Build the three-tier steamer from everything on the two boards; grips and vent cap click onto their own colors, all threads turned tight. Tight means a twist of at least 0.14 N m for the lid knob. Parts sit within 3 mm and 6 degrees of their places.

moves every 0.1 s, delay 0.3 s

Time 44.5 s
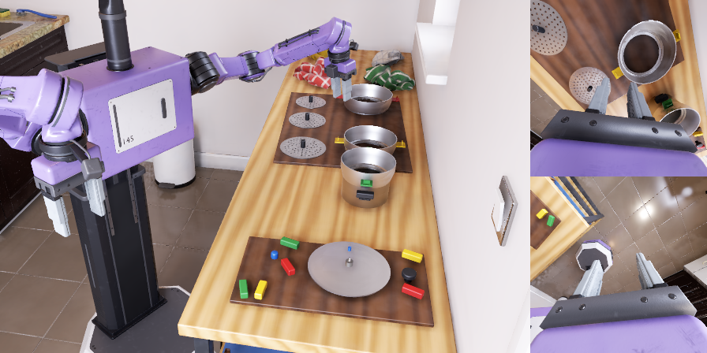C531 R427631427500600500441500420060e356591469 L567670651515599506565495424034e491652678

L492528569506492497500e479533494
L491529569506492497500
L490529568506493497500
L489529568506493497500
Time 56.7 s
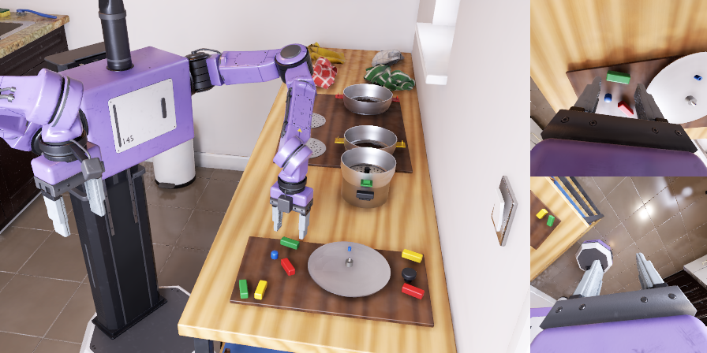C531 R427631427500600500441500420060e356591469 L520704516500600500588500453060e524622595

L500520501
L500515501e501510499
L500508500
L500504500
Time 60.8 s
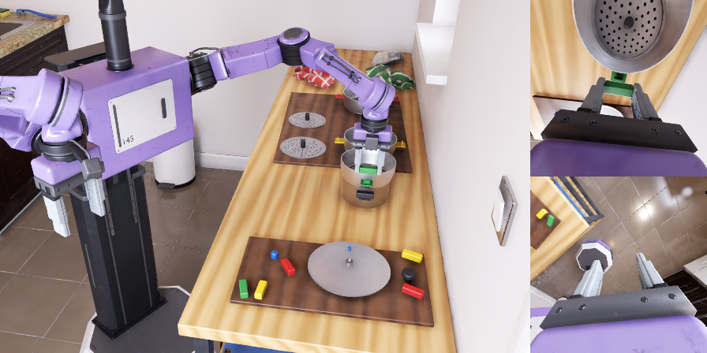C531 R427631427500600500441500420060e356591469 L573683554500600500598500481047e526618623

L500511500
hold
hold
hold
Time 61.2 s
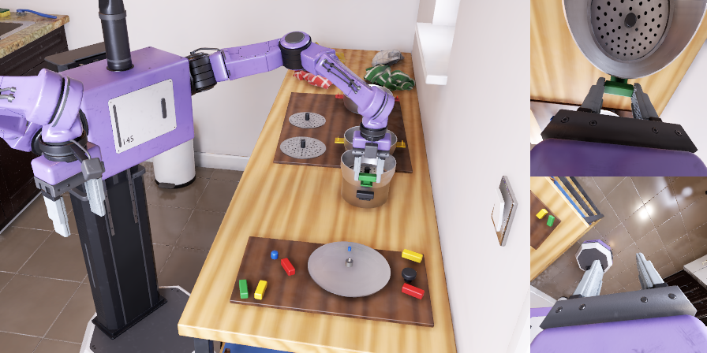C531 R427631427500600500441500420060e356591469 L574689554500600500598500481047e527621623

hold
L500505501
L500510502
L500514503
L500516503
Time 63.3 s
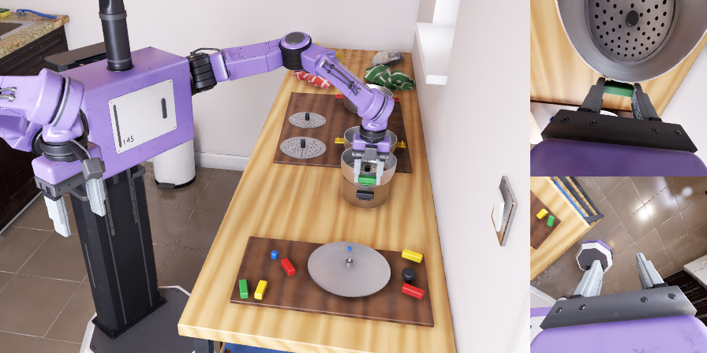C531 R427631427500600500441500420060e356591469 L574690554500600499598500481047e527621623

hold
L500500500
hold
L500499500
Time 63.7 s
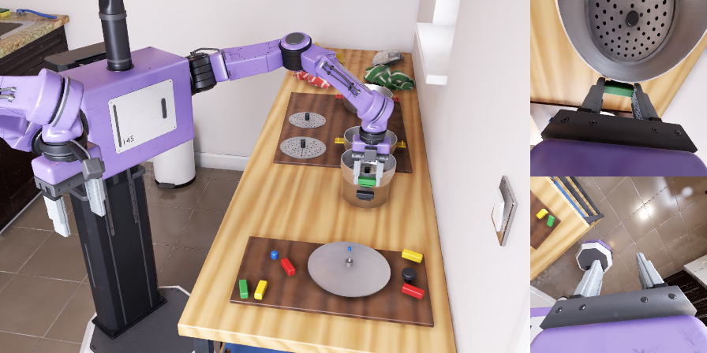C531 R427631427500600500441500420060e356591469 L573692554500600499598500481047e527622623

L500493500
L500485500
L499482499500501500500
L495483496
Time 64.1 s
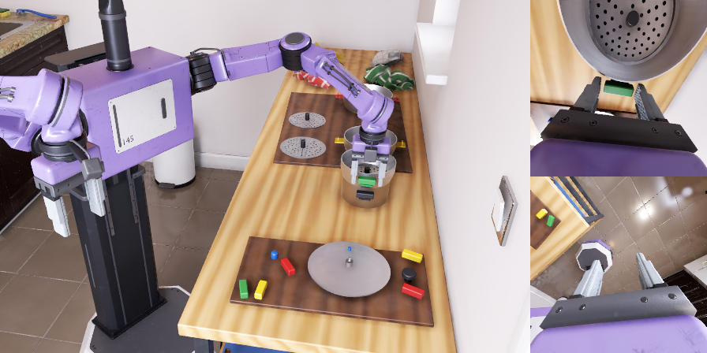C531 R427631427500600500441500420060e356591469 L573691554500600500598500481060e527622623

L485488485500504500500e500496495
L472492473501508500500e500496489
L461497461501513500500e500496482
L454500454500516500500e500496477
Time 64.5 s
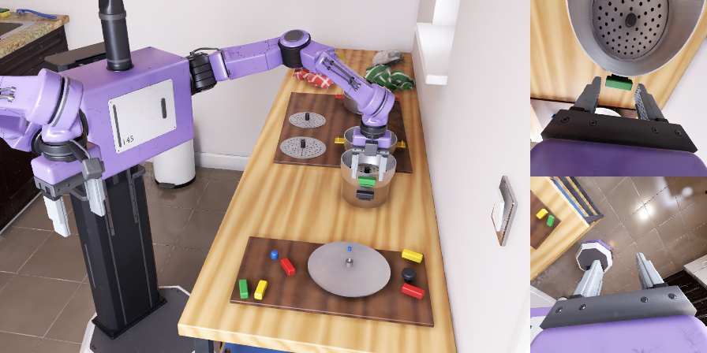C531 R427631427500600500441500420060e356591469 L573686553500600500598500481060e527619623

L451503451500519500500e500497472
L450506451500521500500e499499469
L452508452500523500500e498501466
L453508453499524500500e497502465
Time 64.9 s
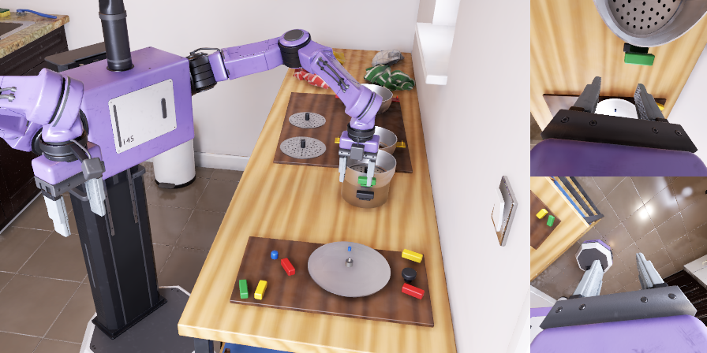C531 R427631427500600500441500420060e356591469 L562684543500600500595500469060e527618618

L454509454499524501500e496505464
L455509456499524501500
L456510457500524500500
L457510457500524500500
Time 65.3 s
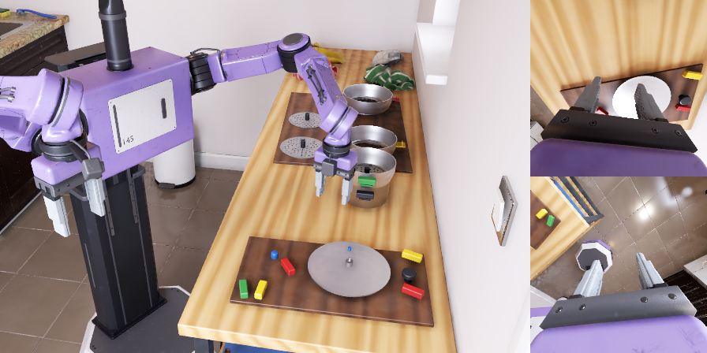C531 R427631427500600500441500420060e356591469 L543687524500600500581500442060e525618603

L457511456499524500500e488511459
L456512455499524500500e486515460
L455514455499524500500
L453515454499523500500
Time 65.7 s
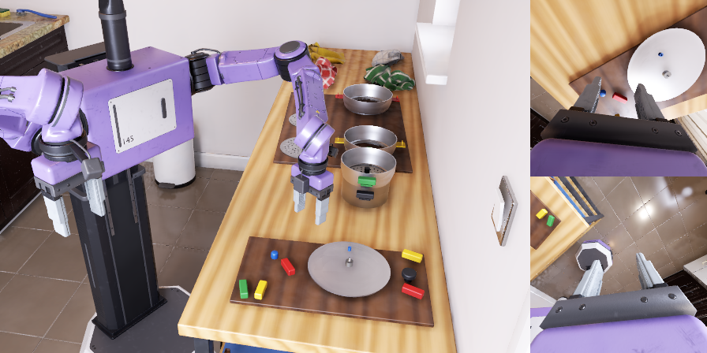C531 R427631427500600500441500420060e356591469 L528691509500600501561501421060e522620589

L453516453499522500500
L453517453500521500500e467519453
L455518454500518500500e463522455
L458518458499515500500e462522458
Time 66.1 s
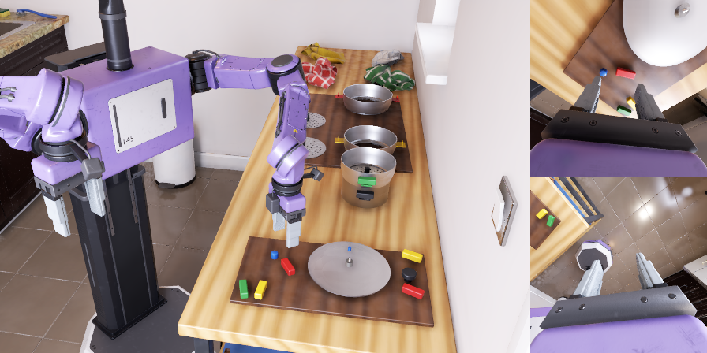C531 R427631427500600500441500420060e356591469 L512695494500600500537500407060e514626574

L466516467499511500500e466518467
L476512476499507500500e473512478
L487507487e485508489
L495503494
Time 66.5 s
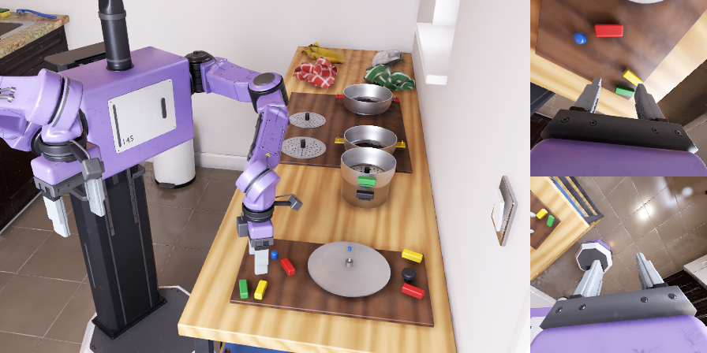C531 R427631427500600500441500420060e356591469 L497702478499600501516501401060e501633559

hold
hold
hold
hold
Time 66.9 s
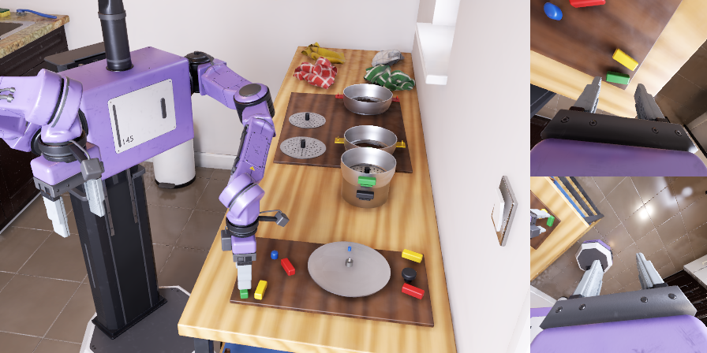C531 R427631427500600500441500420060e356591469 L492704474499600500512500401060e497635556

L500508501500500499500
L501517502
L500524503500501499500
L501525501
L500521501
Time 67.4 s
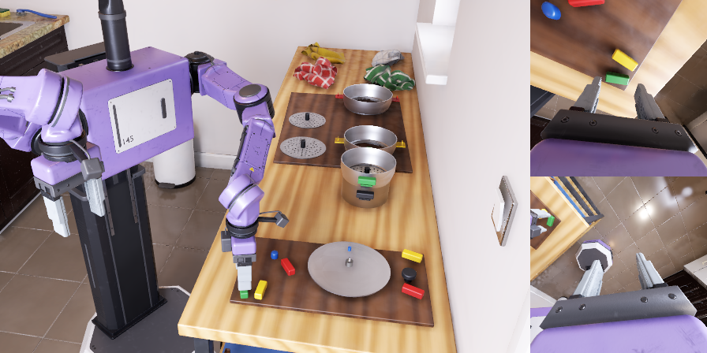C531 R427631427500600500441500420060e356591469 L492706474500600500512500401060e497636556

L500515500
hold
hold
L500501500
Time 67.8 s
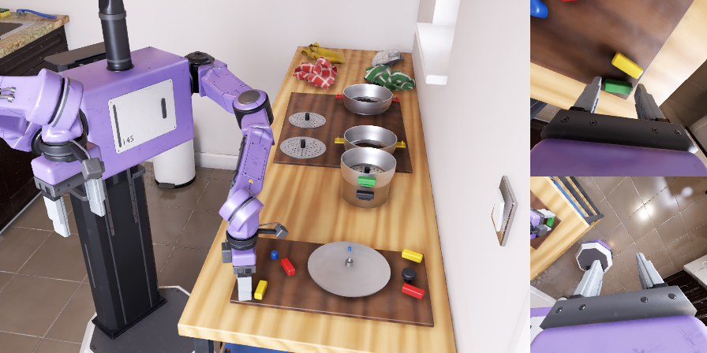C531 R427631427500600500441500420060e356591469 L492714474500600500511500401060e496639556

L500500500500500500460
L500500500500500500460
L500500501500500500460
L500500501500500500490
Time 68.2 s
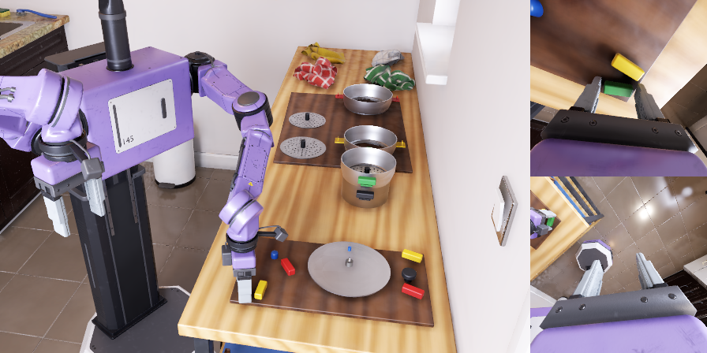C531 R427631427500600500441500420060e356591469 L492715474500600500511500401059e496640556

L500500501500500500490
L500500500500500500490
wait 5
L500492500
L501484501500499500500
L504473506500498500500
L509466513500496500500e520481515
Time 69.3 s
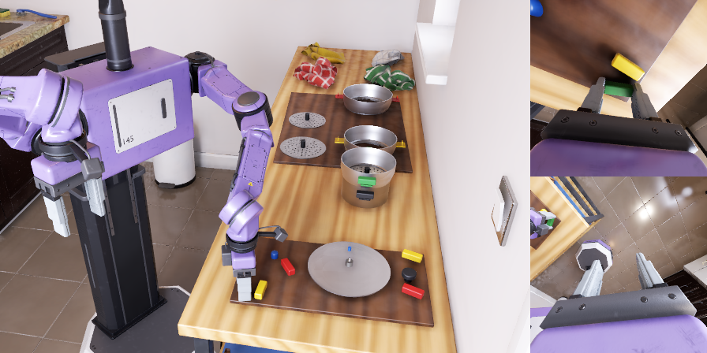C531 R427631427500600500441500420060e356591469 L492715474500600500511500401047e496640556

L518462526500494500500
L526461537500491501500
L533464547500489501500
L536468552501487501500e537473550
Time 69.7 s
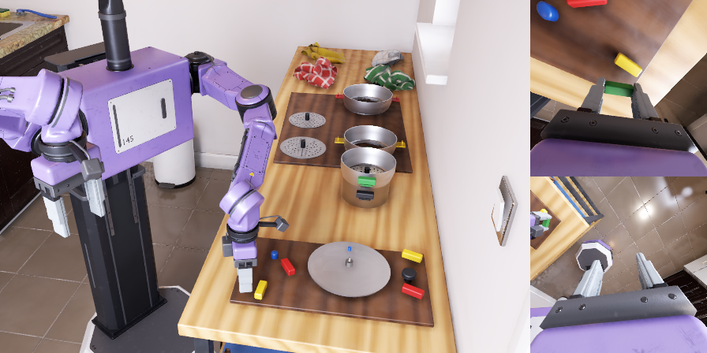C531 R427631427500600500441500420060e356591469 L493706477501600500514499401047e502633560

L537473555501486500500e533477553
L537476555501485500500e528480554
L538479556501484500500e524482555
L539481556501483501500e519483556
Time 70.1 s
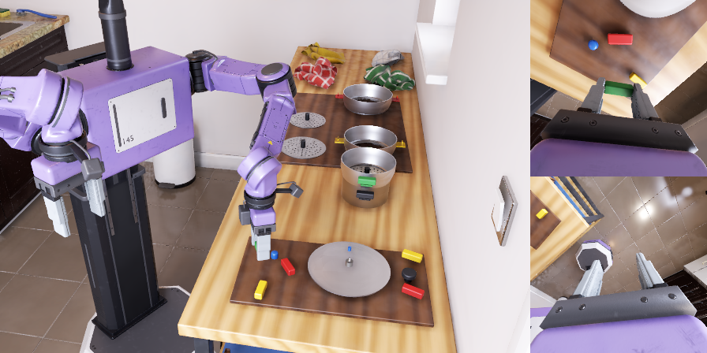C531 R427631427500600500441500420060e356591469 L505694492500600499527499404047e516623577

L539483557501482501500e516488558
L539484557501482500500e512491558
L540485558501481500500
L540487558501481500500
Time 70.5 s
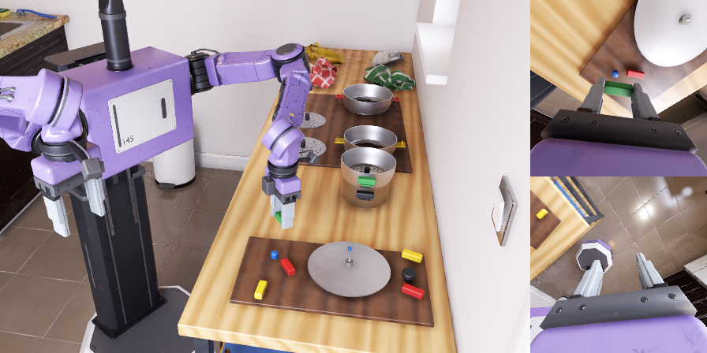C531 R427631427500600500441500420060e356591469 L516687508501600499542499409047e522618591

L540488558501480500500
L540489558501481500500e499501552
L540490558501481500500e497506551
L540491558501481500500
